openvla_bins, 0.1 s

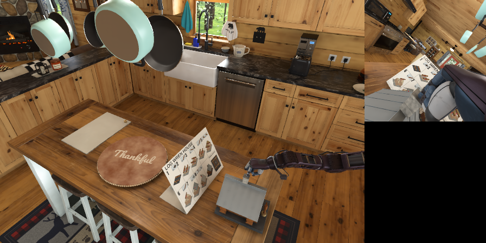R 319 260 1125, -41 71 58, -90 -43 -12, 0, tips 18 37 68, 15 41 105, 6 36 63, -8 34 55, -19 32 50. Base. Camera 2043, -1 -82 -58

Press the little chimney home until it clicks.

128 124 125 128 128 128 0 128 128 128 128 128 128 128 128 128 128 128 128 128 128 128 128 128 128
